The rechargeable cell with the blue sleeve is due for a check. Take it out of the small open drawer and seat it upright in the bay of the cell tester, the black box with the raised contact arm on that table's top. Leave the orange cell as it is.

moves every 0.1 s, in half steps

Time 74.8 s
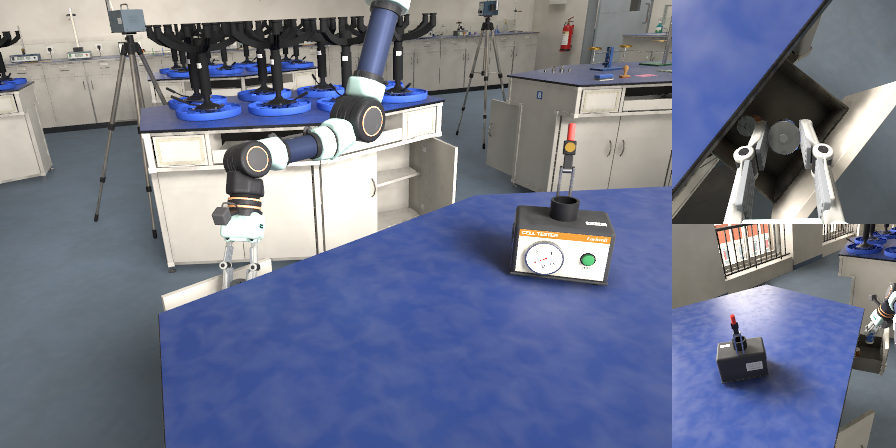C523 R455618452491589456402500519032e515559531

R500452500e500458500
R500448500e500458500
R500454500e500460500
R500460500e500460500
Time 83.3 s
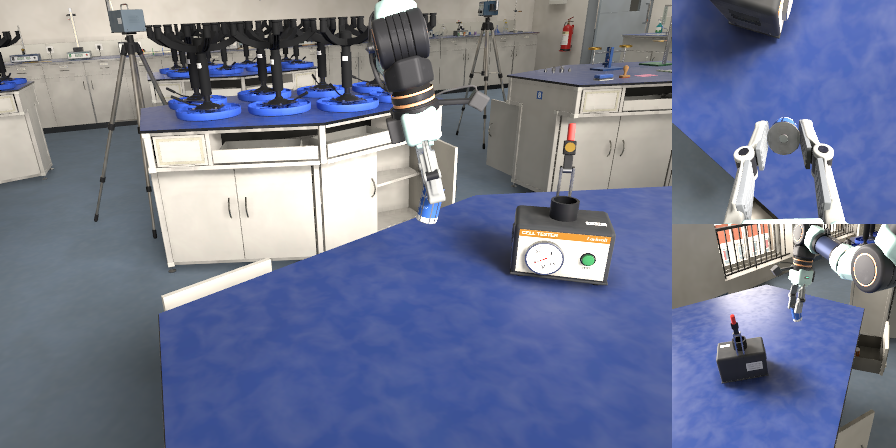C523 R543570437524597501501501400032e534521513

R566482490503464497500
R566482490503462497500
R566484490504462495500
R566482490504462495500
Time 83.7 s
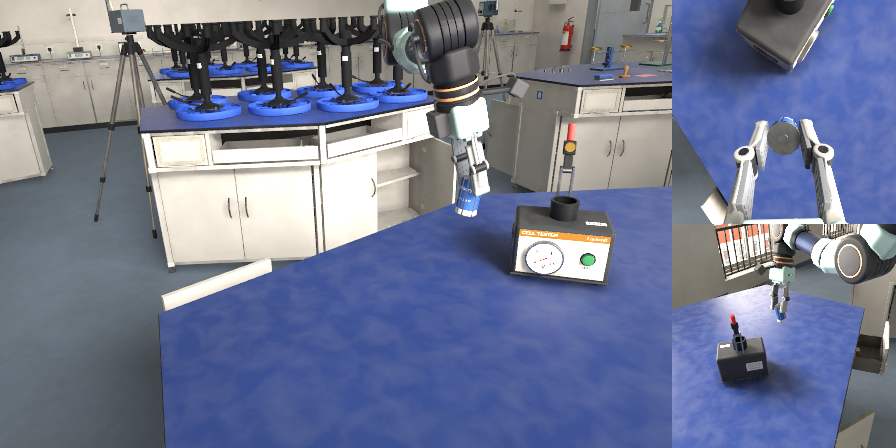C523 R558566435524596511530504405032e539516506

R564482491504464495500
R566482492504464493500
R566482492505464491500
R566480492503464490500
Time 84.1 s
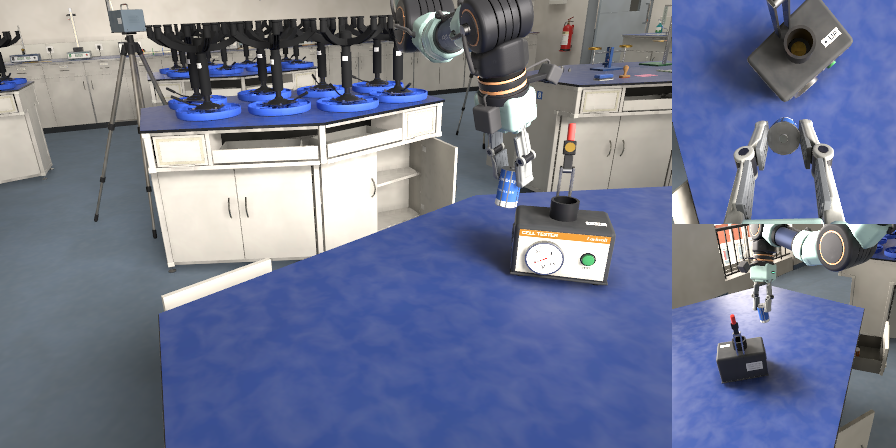C523 R572562433525594521555504417032e545510498

R564480491503464490500
R564482491504464489500
R559482492504468489500
R544486493502476492500
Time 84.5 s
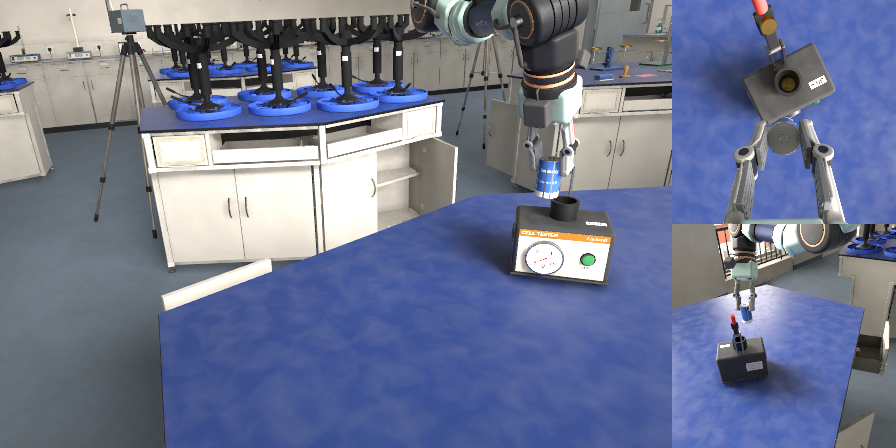C523 R586559432525592530575502433032e552501489

R529490495502484494500
R515494499
hold
hold
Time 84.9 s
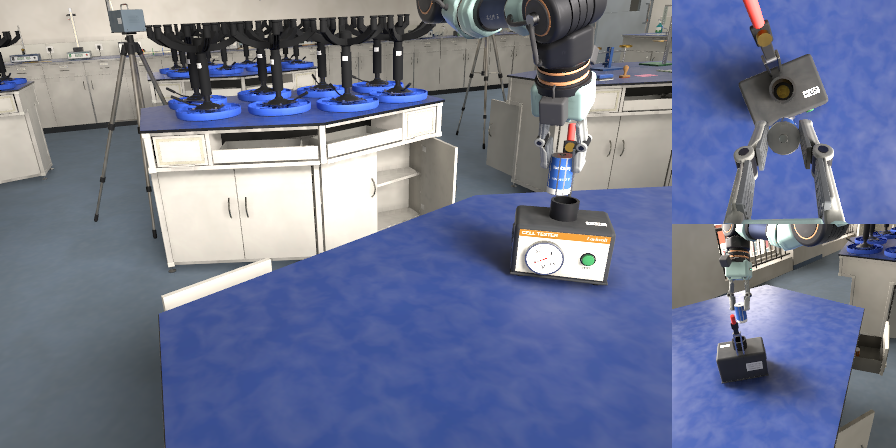C523 R588558432525591532578501437032e555498487

hold
R509502511498500499500
R520504528
R531508542
